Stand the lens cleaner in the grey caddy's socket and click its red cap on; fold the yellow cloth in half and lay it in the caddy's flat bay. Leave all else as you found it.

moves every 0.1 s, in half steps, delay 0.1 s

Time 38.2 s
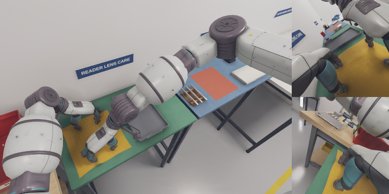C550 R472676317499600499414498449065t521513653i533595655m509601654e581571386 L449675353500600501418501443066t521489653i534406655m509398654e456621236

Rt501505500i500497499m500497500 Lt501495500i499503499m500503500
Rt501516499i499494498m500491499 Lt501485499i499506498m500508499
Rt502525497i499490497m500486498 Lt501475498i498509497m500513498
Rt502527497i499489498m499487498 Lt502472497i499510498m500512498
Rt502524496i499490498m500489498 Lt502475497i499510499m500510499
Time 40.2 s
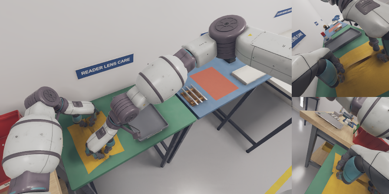C550 R473676318499600499414499449008t522542652i533567654m509575654e582571386 L449675354501600501418501443009t522459652i533435654m509424653e456621236

hold
Rt500501500i500499500m500499500 Lt500498500i500502500m500502500
Rt501508499i499496499m500496499 Lt501491498i499505498m500505498
Rt501516495i498492497m500492497 Lt502483495i498509497m500509497
Rt499499501i500499501m500499501 Lt502479493i497510496m500510496
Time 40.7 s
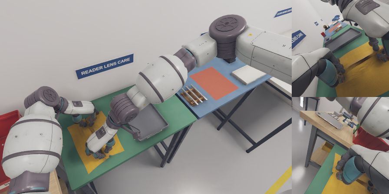C550 R473676318499600499414499449008t522541652i534566654m509575654e582571386 L449675354501600501418501443009t522460653i534436655m509425654e456621236

Rm500498501 Li498508497
Rt500495502i500502501m500498502 Lt502487495i498509496m500505498
Rm500496500 Lt503488496
Rm500495500 Li497510496m500503499
R500500500m500495500 Lt503487496
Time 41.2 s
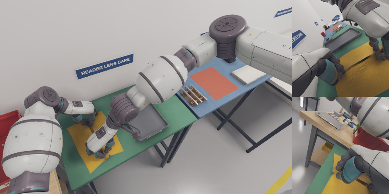C550 R473676318499600499414499449005t521542653i533565655m509569655e582571386 L449675354501600501418501443000t521448650i534439654m509435650e456621236

Rm500495500 Li496511496m499503499
Rm500495500 Lt503487495m499503499
Rt500505499i500497499m500498499 Lt503487495m499504499
Rt501514496i499493497m499495497 Lt503486495i497512495
Rt502522493i498489496m499492495
